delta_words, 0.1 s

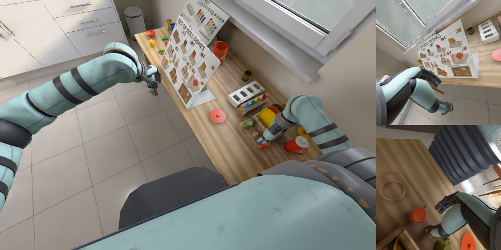R 366 551 228, 24 95 20, -76 31 -57, 41, tips 13 12 104, 18 66 105, 3 67 105. L -111 404 378, 5 100 1, -24 2 -97, 50, tips 13 -8 105, 18 -71 106, 3 -71 105. Base. Camera 650, 3 89 46, 100 -4 0

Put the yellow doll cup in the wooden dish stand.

R left 6 up 5 away 5 tipaway 1 cw 13 tipright 1t500500500i500500500m500500500 L right 0 close 1t500501500i500500500m500500500 B500500500
